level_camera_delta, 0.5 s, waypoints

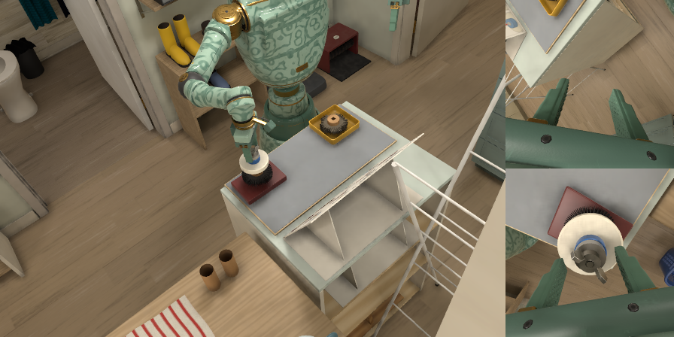R -166 1034 949, 1 100 0, -22 0 -98, 62. L 353 969 1409, -15 87 -48, 27 50 82, 52. Base. Camera 2113, -12 76 64, 99 15 0

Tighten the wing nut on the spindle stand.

R499500501499504500453 L500500500 B500500500
